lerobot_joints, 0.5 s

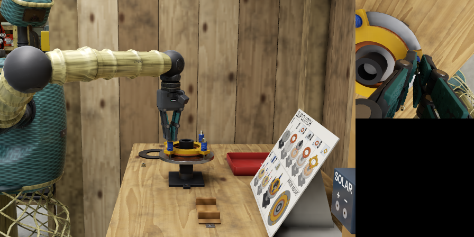R joints 125 52 67 112 -69 -88 118, 661 -237 176, 0 0 -100, -89 -46 0, 8. Torso joints 499. Base. Camera 881 -1688 512, -13 97 -19, 99 14 1
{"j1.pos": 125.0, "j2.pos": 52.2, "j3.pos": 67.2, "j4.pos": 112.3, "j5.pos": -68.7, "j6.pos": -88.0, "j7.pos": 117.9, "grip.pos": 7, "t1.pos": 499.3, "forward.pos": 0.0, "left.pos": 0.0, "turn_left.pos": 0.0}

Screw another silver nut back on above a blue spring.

{"j1.pos": 128.8, "j2.pos": 51.1, "j3.pos": 62.3, "j4.pos": 112.3, "j5.pos": -67.1, "j6.pos": -85.3, "j7.pos": 167.5, "grip.pos": 0, "t1.pos": 498.1, "forward.pos": 0.0, "left.pos": 0.0, "turn_left.pos": 0.0}
